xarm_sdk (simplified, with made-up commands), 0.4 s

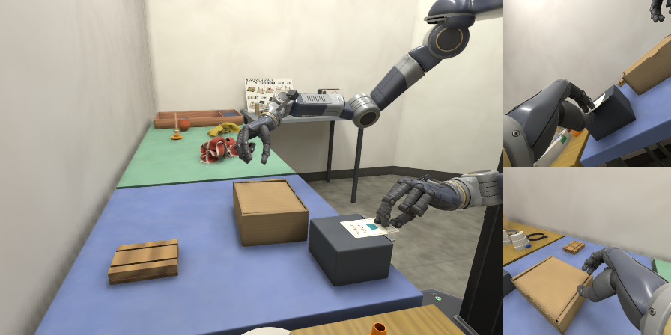R 670 -135 136, 7 64 -76, 95 19 25, 30, tips 15 24 125, 24 70 126, 6 69 126, -10 40 67, -21 39 60. L 476 168 82, 76 17 -62, -63 0 -77, 3, tips 15 -36 124, 24 -54 126, 7 -53 124, -10 -41 61, -21 -40 55. Base. Camera 832 635 374, -18 -93 -32, -98 19 -1
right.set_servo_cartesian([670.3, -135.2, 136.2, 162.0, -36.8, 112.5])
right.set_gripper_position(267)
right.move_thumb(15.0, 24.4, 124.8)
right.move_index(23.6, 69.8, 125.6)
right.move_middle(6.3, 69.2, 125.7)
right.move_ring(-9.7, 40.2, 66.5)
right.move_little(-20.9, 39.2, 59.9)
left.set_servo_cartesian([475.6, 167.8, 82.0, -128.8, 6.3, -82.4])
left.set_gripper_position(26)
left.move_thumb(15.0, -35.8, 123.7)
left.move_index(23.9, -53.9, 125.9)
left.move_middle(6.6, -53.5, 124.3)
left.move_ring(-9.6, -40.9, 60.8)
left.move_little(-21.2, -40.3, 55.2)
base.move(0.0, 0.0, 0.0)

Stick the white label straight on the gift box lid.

right.set_servo_cartesian([670.6, -135.5, 135.6, 164.1, -37.2, 112.8])
right.set_gripper_position(117)
right.move_thumb(15.1, 34.2, 124.2)
right.move_index(23.6, 60.0, 125.0)
right.move_middle(6.3, 59.8, 125.1)
right.move_ring(-9.7, 40.2, 64.5)
right.move_little(-20.3, 39.2, 59.1)
left.set_servo_cartesian([470.1, 168.2, 104.8, -129.1, 6.5, -82.4])
left.set_gripper_position(0)
left.move_thumb(15.0, -38.7, 122.9)
left.move_index(23.0, -49.8, 124.6)
left.move_middle(6.6, -53.1, 124.1)
left.move_ring(-9.7, -40.7, 61.2)
left.move_little(-20.9, -40.4, 55.2)
base.move(0.1, -0.1, 0.0)
